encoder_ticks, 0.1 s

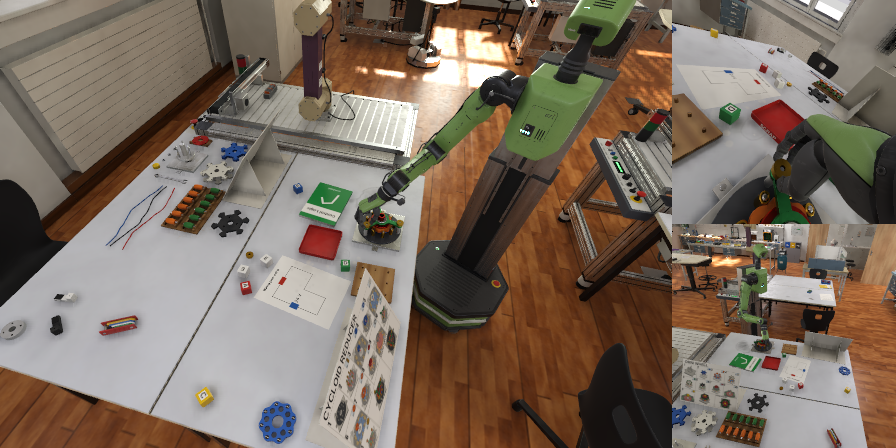R joints 2 24 98 -71 53, 494 -351 807, 8 8 -99, 70 -71 0, 17, tips 8 30 123, 27 61 125, 5 63 124, -10 43 56. Torso joints 746. Base. Camera 1274 119 1789, -52 -42 -74, -66 75 3
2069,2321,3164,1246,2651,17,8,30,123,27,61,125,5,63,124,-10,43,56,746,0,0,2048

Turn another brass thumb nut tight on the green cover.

2053,2329,3172,1259,2726,2,24,65,108,21,41,116,5,45,116,-10,43,56,746,0,0,2048
